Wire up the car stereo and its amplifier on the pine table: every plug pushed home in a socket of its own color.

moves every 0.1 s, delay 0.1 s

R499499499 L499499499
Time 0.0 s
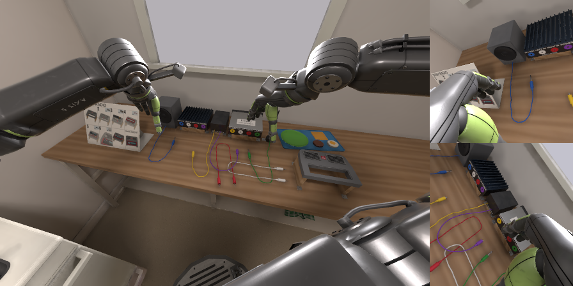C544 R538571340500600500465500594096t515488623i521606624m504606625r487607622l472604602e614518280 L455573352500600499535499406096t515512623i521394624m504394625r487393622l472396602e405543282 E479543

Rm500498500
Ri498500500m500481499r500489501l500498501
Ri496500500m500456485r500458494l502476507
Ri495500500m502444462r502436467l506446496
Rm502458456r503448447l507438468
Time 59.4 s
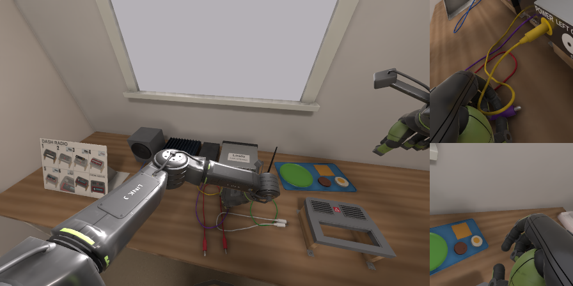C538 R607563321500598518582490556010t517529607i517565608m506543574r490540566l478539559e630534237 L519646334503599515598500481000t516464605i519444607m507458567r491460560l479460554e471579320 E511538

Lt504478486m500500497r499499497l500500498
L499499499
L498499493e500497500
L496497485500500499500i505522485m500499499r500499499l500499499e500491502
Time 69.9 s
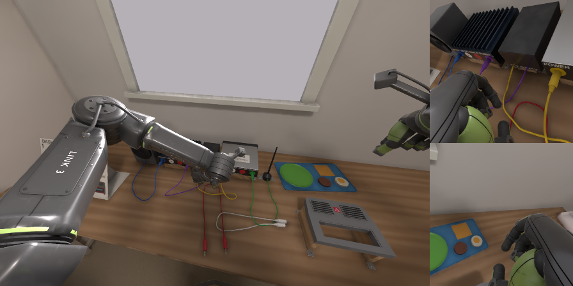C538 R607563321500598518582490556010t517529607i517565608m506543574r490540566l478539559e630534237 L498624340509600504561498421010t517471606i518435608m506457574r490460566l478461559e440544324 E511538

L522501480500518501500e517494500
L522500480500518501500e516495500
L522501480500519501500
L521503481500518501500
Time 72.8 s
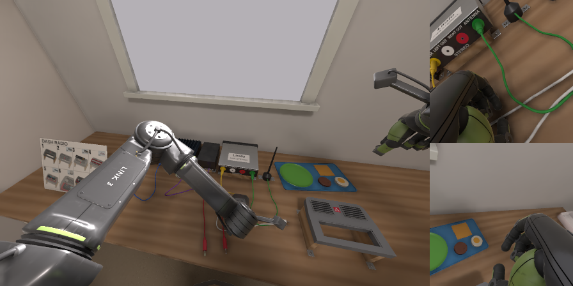C538 R607563321500598518582490556010t517529607i517565608m506543574r490540566l478539559e630534237 L528645319503600500483500401005t517468606i518438608m506457575r490460566l478461560e462560325 E511538

hold
Lt500495500i500505500
hold
hold
Li500505500
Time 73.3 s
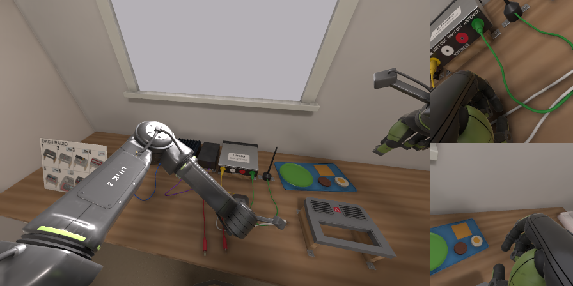C538 R607563321500598518582490556010t517529607i517565608m506543574r490540566l478539559e630534237 L528645319503600500483500401000t517464606i518442608m506457575r490460566l478461560e462560325 E511538

Li500505500
Lt500501500i500505500
Li500501499
L499500499t501498499i501504498m500500498r500500499l501500499
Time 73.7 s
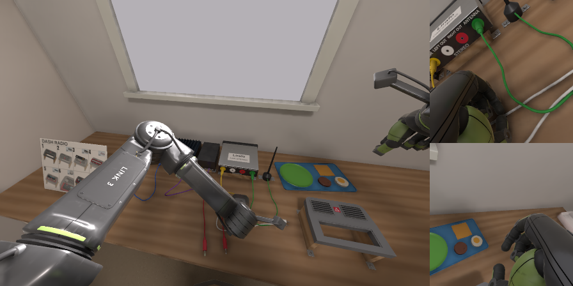C538 R607563321500598518582490556010t517529607i517565608m506543574r490540566l478539559e630534237 L528645319503600500483500401000t517463606i519447608m506457575r490460566l478461560e463560325 E511538

Lt501494497i501505497m500500497r500500497l501500497
Lt501494497i501506497m500500497
Lt501494497m500500497r500500497
Lm500500497r500500497l500500498
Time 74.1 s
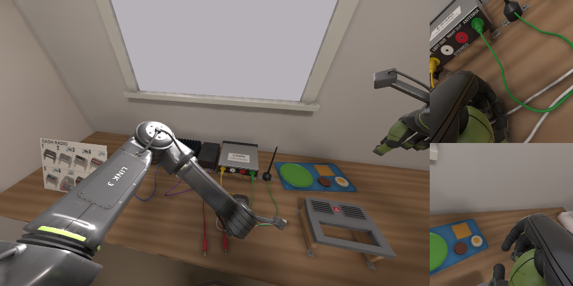C538 R607563321500598518582490556010t517529607i517565608m506543574r490540566l478539559e630534237 L528646319503600500483500401000t518462606i519449607m507457572r490460563l479461557e463560325 E511538

Lm500500497l500500498
hold
Lt500498498i500500499m500500501r500500501l501500501
Lt500502500i499494500m500500502r500499504l500500503
Lt500505501i499491501r500500504
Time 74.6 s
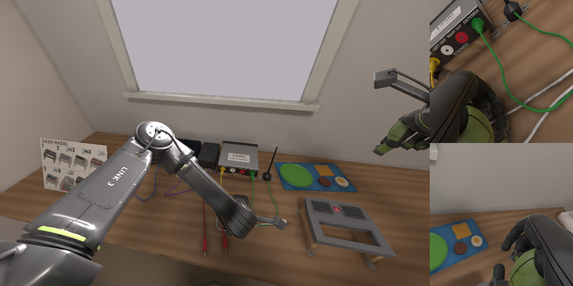C538 R607563321500598518582490556010t517529607i517565608m506543574r490540566l478539559e630534237 L528646319503600500483500401000t518462606i519448607m507457569r490460561l479461556e463560325 E511538

Lt500505501i499491501m500500502r500499503l500500503
Li499495501m500500502r500500502
Lm500500502
Lm500500502
Lm500500502
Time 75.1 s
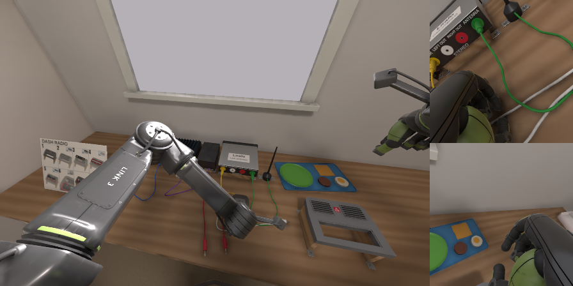C538 R607563321500598518582490556010t517529607i517565608m506543574r490540566l478539559e630534237 L528645319503600500483500401004t518467606i518439608m507457573r491460566l479461559e463560325 E511538

hold
hold
L499501500
hold
L499499499
hold
Li500500501
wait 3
Lt500496500i500505500
Lt500495500
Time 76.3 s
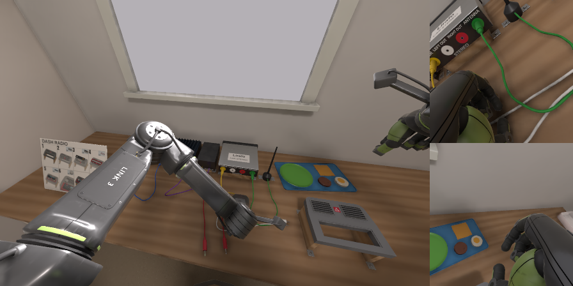C538 R607563321500598518582490556010t517529607i517565608m506543574r490540566l478539559e630534237 L528645319503600500483501401004t518467606i518439608m507457574r491460566l479461559e463560325 E511538

Li501505500
Li501505500
Li501505500
Lt500499500i500505500
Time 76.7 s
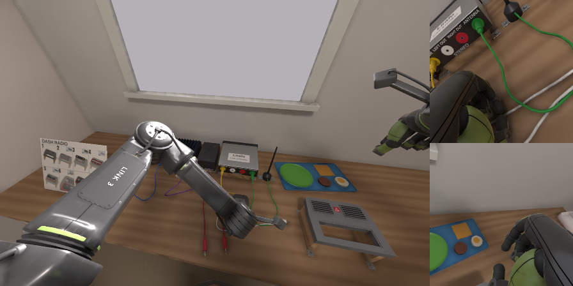C538 R607563321500598518582490556010t517529607i517565608m506543574r490540566l478539559e630534237 L528645319503600500483500401000t518462606i519445608m507457574r491460566l479461559e463560325 E511538

Lt500497500i500504499
Lt500496500i501504499
Lt500495500
Lt500499499i500502499
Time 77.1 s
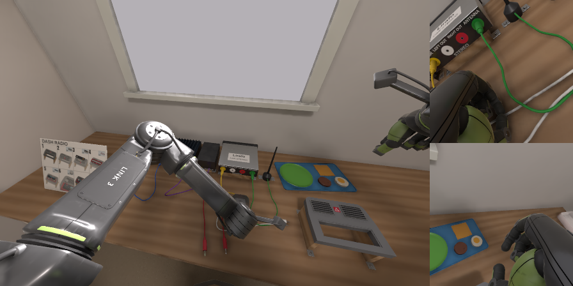C538 R607563321500598518582490556010t517529607i517565608m506543574r490540566l478539559e630534237 L528645319503600500483501401000t518461607i519448609m507457574r491460566l479461559e463560325 E511538

Lt500496497i500505497m500500499r500500499l500500499
L500501500t501493495i501508494m500500497r500500497l500500497
Lt502485491i503514490
L499501499t503478485i505520484m500500497r500500497
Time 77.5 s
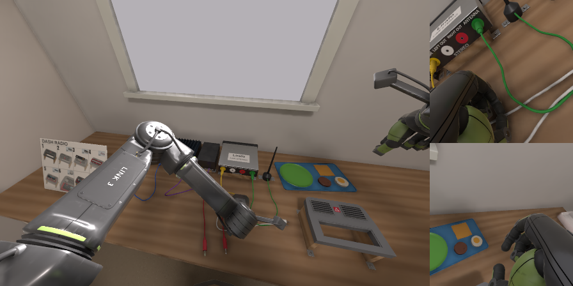C538 R607563321500598518582490556010t517529607i517565608m506543574r490540566l478539559e630534237 L528645319503600500483500401000t518461607i519449608m507457572r491460564l479461558e463560325 E511538

Lt504477483i505521482m500500497r499500497l501499498
L499501499m500500497l501499498
Lm500500497r500500497l501499498
Lm500500497r500499497l500500498
Lr500500498
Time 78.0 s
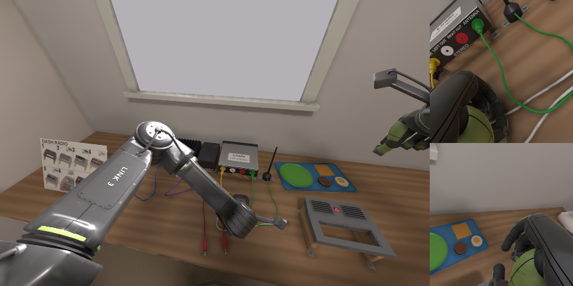C538 R607563321500598518582490556010t517529607i517565608m506543574r490540566l478539559e630534237 L528645319503600500483501401000t518461607i519449608m507457567r490460560l479460554e463560325 E511538

L499500499t503482487i504516487m499500500r499500500
L498499499t501494495i501503495m499499503r500501503l500500503
L491498500500499500500t500504499i499493499m500500504r500500506l500501503
L483498502500497499500t500506500i499491500e483506502
L476498504500495499500t500508501i499491501m500500502l500500502e472512503
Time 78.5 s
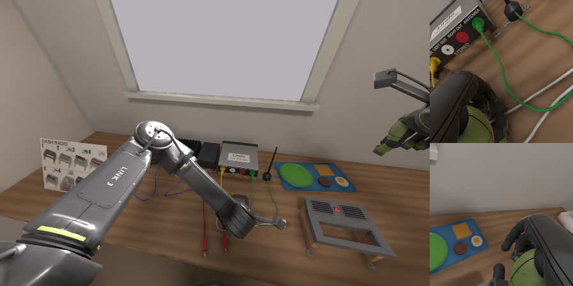C538 R607563321500598518582490556010t517529607i517565608m506543574r490540566l478539559e630534237 L526645319503600500484500401000t518461605i519447607m506456569r490460562l478460556e461560325 E511538

L471499504500494500500t500504501i499495501m500500502r500500502l500500502
L472499504500494500500i500499500m500500502
L476500503500494500500m500500502l500500502
L484501502i500501500m500500502l501500501
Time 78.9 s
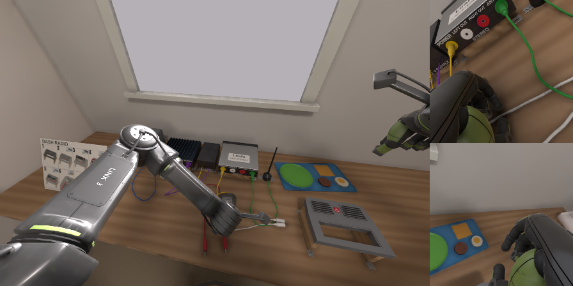C538 R607563321500598518582490556010t517529607i517565608m506543574r490540566l478539559e630534237 L516645321503600500492500400005t518467606i518439608m507457571r490460565l478461558e451563326 E511538

L491502501m500500502l501500501
L495501500
hold
hold
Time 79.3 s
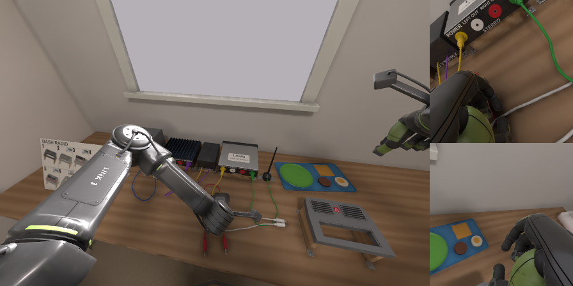C538 R607563321500598518582490556010t517529607i517565608m506543574r490540566l478539559e630534237 L511646321503600500495501400004t518467606i518440607m507457574r490460566l479461559e447563326 E511538

hold
Lt499496501i500504501
hold
L499501499t500496500i501504500
Li500505500
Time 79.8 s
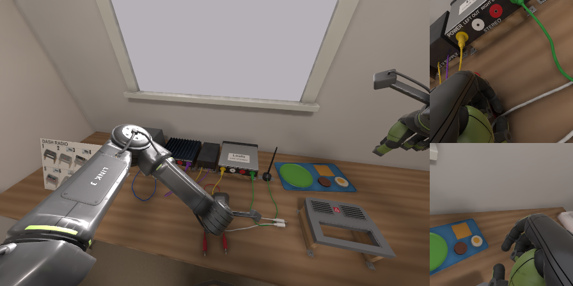C538 R607563321500598518582490556010t517529607i517565608m506543574r490540566l478539559e630534237 L511646322503600501495501400000t517464607i518443608m507457574r490460566l479461559e447563326 E511538

Lt500498500
Li500504500
Lt500498500i501504500
Lt500496500i501504500
Li501504500
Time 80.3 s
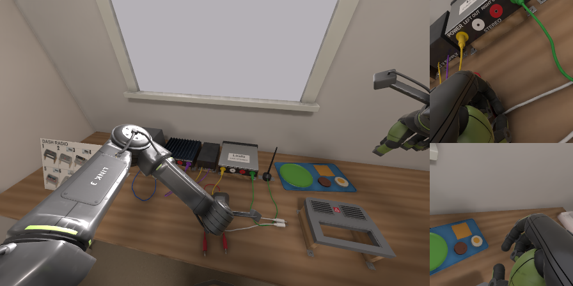C538 R607563321500598518582490556010t517529607i517565608m506543574r490540566l478539559e630534237 L511646322503600501495501400000t518461607i519447608m507457574r490460566l479461559e447563326 E511538

Lt500495500i500505499
Lt500496498i500504498
Lt502487491i503513491m500500498r500499498l500500498
Lt504479485i505519485m500500497r500500497
Lt504477483i505521483m500500497l501500497
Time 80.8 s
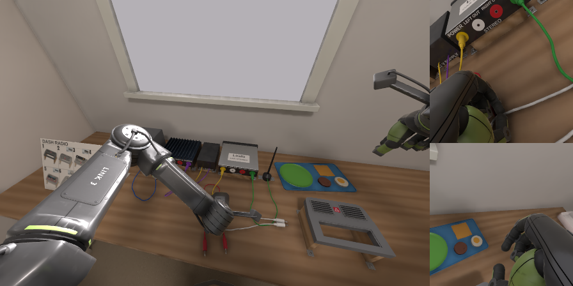C538 R607563321500598518582490556010t517529607i517565608m506543574r490540566l478539559e630534237 L511646322503600501495501400000t518460607i519448608m507457573r490460565l479461559e447563326 E511538

Lm500500497r500500497
Lm500500497r500500497l501499498
Lm500500497l500500498
Lm500500497r500500497l500500498
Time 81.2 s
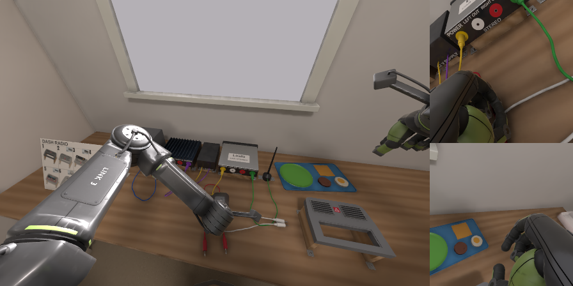C538 R607563321500598518582490556010t517529607i517565608m506543574r490540566l478539559e630534237 L511646322503600500495501400000t518458606i519449607m507457569r490460562l479460556e447563326 E511538

Lm500500497l500500498
L501500499m500500497r500499497l500499498
L503497498m500500497l500499498
L509495498499502500500m500499498l500499498
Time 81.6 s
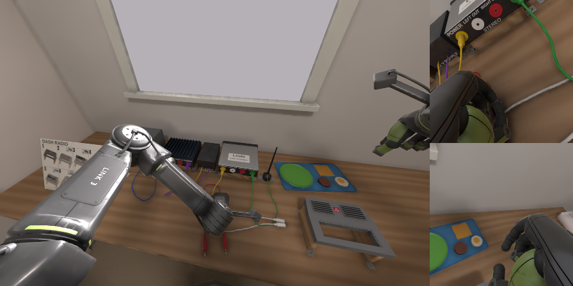C538 R607563321500598518582490556010t517529607i517565608m506543574r490540566l478539559e630534237 L511646321503600500495500400000t518458606i519449607m507456565r490460558l479460553e447563326 E511538

L520495498499505499500m500499498r499499498
L530496498500507497500l500499499
L536499496500509497500m500499499r500499499
L534501497499509497500r500498499
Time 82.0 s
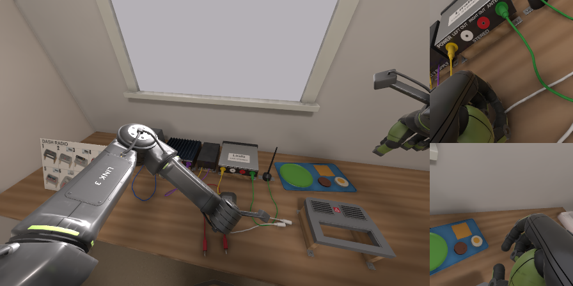C538 R607563321500598518582490556010t517529607i517565608m506543574r490540566l478539559e630534237 L519645321505600499488500401000t518458606i519449607m507456563r490459556l478459551e452563326 E511538

L524502498499506498500
L513502498500503499500
hold
L500499499
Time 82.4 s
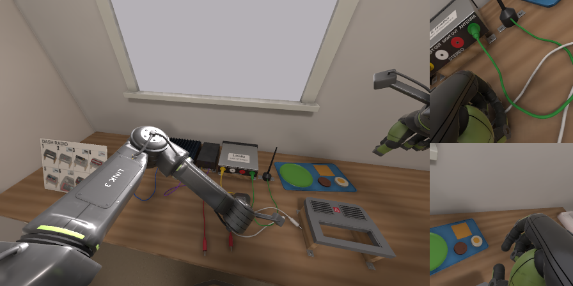C538 R607563321500598518582490556010t517529607i517565608m506543574r490540566l478539559e630534237 L530646320507600498479499402000t518458606i519449607m507455562r490457556l478458551e459564325 E511538

L499499500
hold
hold
L499500499
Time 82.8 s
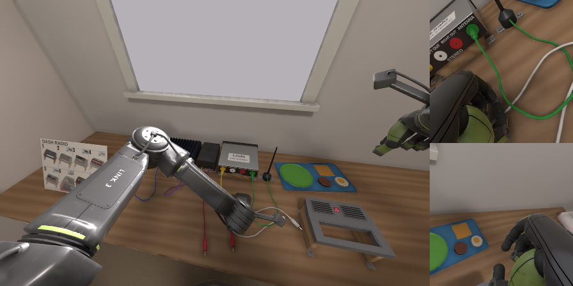C538 R607563321500598518582490556010t517529607i517565608m506543574r490540566l478539559e630534237 L531646320507600498479499402000t518458606i519449607m507455562r490457556l478458551e459564325 E511538

L499501499
L499502500
L499499499
hold
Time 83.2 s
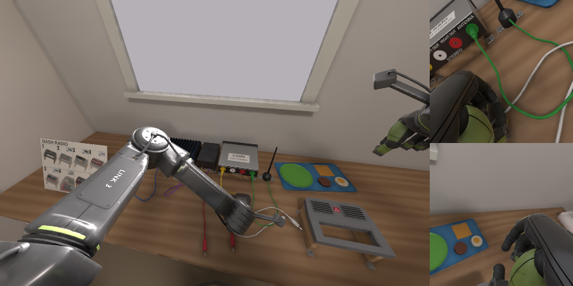C538 R607563321500598518582490556010t517529607i517565608m506543574r490540566l478539559e630534237 L531646320507600498479499402000t518458606i519449607m507455562r490457556l478458551e459565325 E511538

hold
hold
L499499500
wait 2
L493498499500497499500
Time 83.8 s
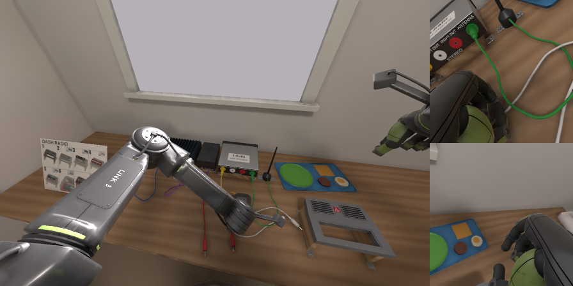C538 R607563321500598518582490556010t517529607i517565608m506543574r490540566l478539559e630534237 L531646320507600498479499402000t518458606i519449607m507455562r490457556l478458551e459565325 E511538

L484498497500493499500
L474497497500490499500
L466496499500487500500
L463495500500485500500
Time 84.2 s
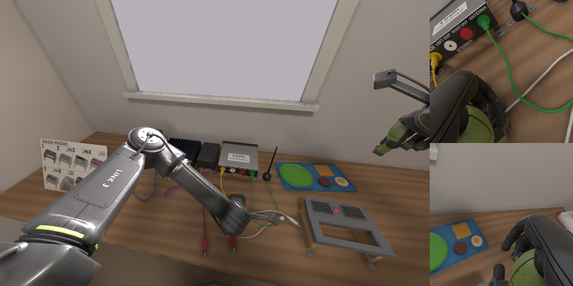C538 R607563321500598518582490556010t517529607i517565608m506543574r490540566l478539559e630534237 L523645319509600499490499400000t518458606i519449607m507455562r490457556l478458551e452565326 E511538

L462495501500485499500
L462496502500485499500
L462497502500485500500
L463498502500485500500
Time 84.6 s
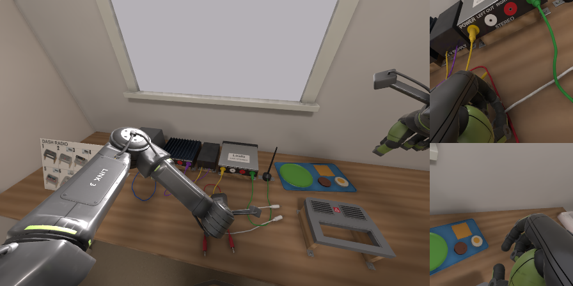C538 R607563321500598518582490556010t517529607i517565608m506543574r490540566l478539559e630534237 L509644320510599500510499401000t518458606i519449607m507455562r490457556l478458551e444565326 E511538

L463498502500485499500
L462498502501485499500
L463499502501485500500
L463499503500484500500
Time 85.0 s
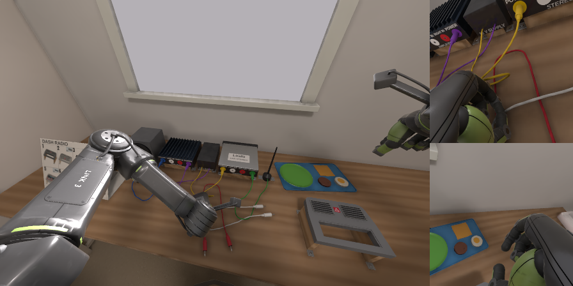C538 R607563321500598518582490556010t517529607i517565608m506543574r490540566l478539559e630534237 L493643321511599503533500405000t518458606i519449607m507455562r490457556l478458551e432566324 E511538

L463499503500485500500
L465499502500486500500
L469499502501488500500
L480499501501492500500
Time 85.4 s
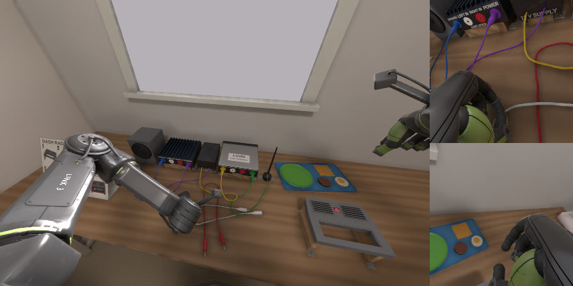C538 R608563321500598518582490556010t517529607i517565608m506543574r490540566l478539559e630534237 L475643323510599506555500416000t518458606i519449607m507455562r490457556l478458551e418566320 E511538

L492499500
hold
L500499499500500500500
hold
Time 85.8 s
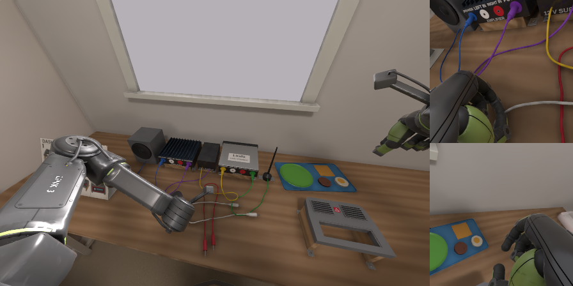C538 R608563321500598518582490556010t517529607i517565608m506543574r490540566l478539559e630534237 L472643323510599507559500419000t518458606i519449607m507455562r490457556l478458551e416566319 E511538

hold
L490500500
L481501500
L474501500
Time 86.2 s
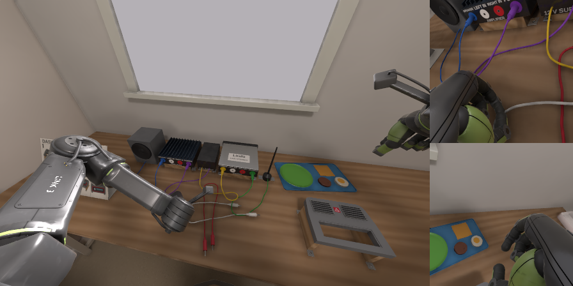C538 R607563321500598518582490556010t517529607i517565608m506543574r490540566l478539559e630534237 L470643323509599507559500419000t518458606i519449607m507455562r490457556l478458551e414566318 E511538

L471501500
L471501500
L471501500
L471501500e468499473
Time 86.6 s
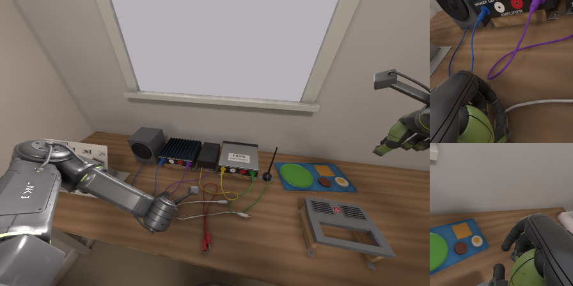C538 R608563321500598518582490556010t517529607i517565608m506543574r490540566l478539559e630534237 L459644324510599507559500419000t518458606i519449607m507455562r490457556l478458551e402564311 E511538

L471501500e467506467
L473501500e469507466
L475501499
L485500500
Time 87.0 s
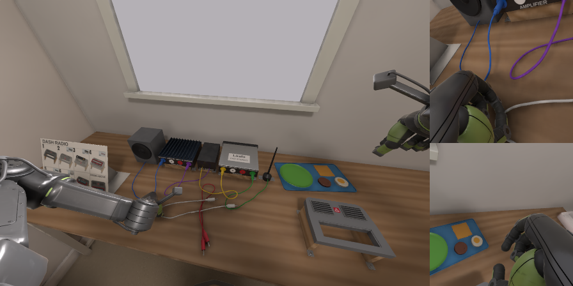C538 R608563321500598518582490556010t517529607i517565608m506543574r490540566l478539559e630535237 L447645324510599507559500419000t518458606i519449607m507455562r490457556l478458551e388565298 E511538

hold
hold
hold
hold
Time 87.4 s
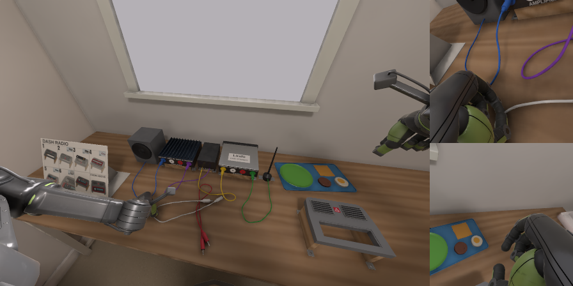C538 R608563321500598518582490556010t517529607i517565608m506543574r490540566l478539559e630534237 L443645324510599507559500419000t518458606i519449607m507455562r490457556l478458551e385565293 E511538

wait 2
L500500499t502482487i504517488m500500501r500500501l500500501
L500501500t500494495i501504495m500501505r500503503l501502504
L500501500t500507500i499491500m499501507r500503506l501502506
Lt499512500i498487500r500502505l501502507
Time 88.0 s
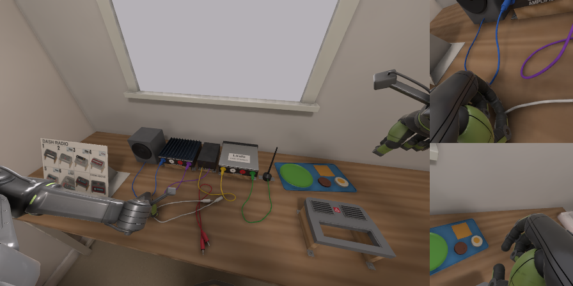C538 R608563321500598518582490556010t517529607i517565608m506543574r490540566l478539559e630534237 L443645324510599507559500419000t518459606i519448607m507456565r490459558l478459553e385565294 E511538

Lt499513501i498486501r500500504
Li499492501m500500502r500500502l500501503
Lt500502501i500498501m500500502r500500502
Lm500501505r500500502l500500501
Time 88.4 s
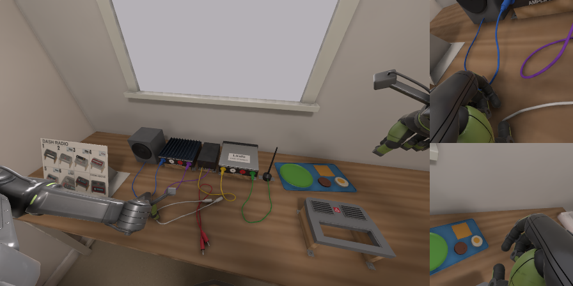C538 R608563321500598518582490556010t517529607i517565608m506543574r490540566l478539559e630534237 L443645324510599507559500419012t517472606i517434607m506456570r490460563l479461559e385565294 E511538

Lt500499500r500500502
Li500501500r500500502
hold
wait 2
L501491500
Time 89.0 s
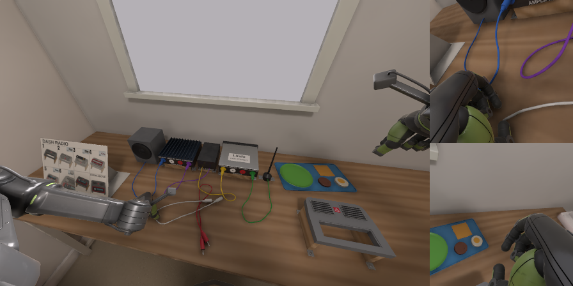C538 R608563321500598518582490556010t517529607i517565608m506543574r490540566l478539559e630534237 L443645324510599507559500419010t517471606i518435608m506457574r490460566l479461560e385565294 E511538

L502483502
L506478512500502500500
L513477523500506500500
L521477533500508499500
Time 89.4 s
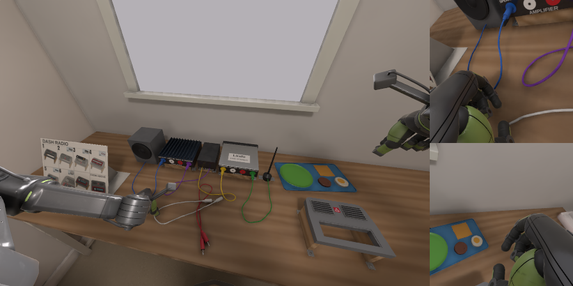C538 R608563321500598518582490556010t517529607i517565608m506543574r490540566l478539559e630534237 L445640327510599507558500419010t517471606i518435608m506457574r490460566l479461560e385563293 E511538

L527478539500510499500
L532480538500512500500
L536481529500514500500
L537483506501515499500e517488517
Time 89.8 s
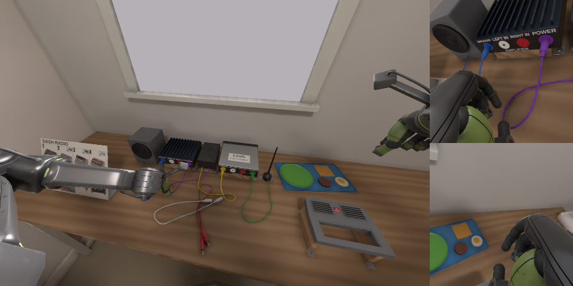C538 R608563321500598518582490556010t517529607i517565608m506543574r490540566l478539559e630534237 L456631342511599505545499411010t517471606i518435608m506457574r490460566l479461560e391558301 E511538

L537487485501516498500
L542495483501515499500
L547503490500513499500
L540515487500512499500
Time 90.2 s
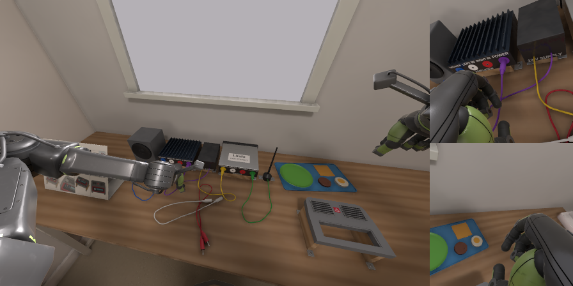C538 R608563321500598518582490556010t517529607i517565608m506543574r490540566l478539559e630534237 L476626340514599503521500402010t517471606i518435608m506457574r490460566l479461560e404555312 E511538

L528526479500511499500
L516527479500510499500
L509522485500508499500
L504512493500505499500
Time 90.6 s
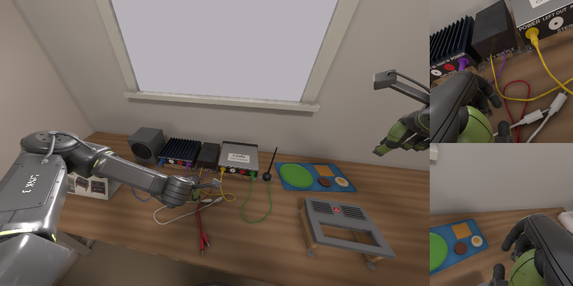C538 R607563321500598518582490556010t517529607i517565608m506543574r490540566l478539559e630534237 L487635333514599500507499400010t517471606i518435608m506457574r490460566l479461560e410561316 E511538

L501504498
hold
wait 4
L499499500
hold
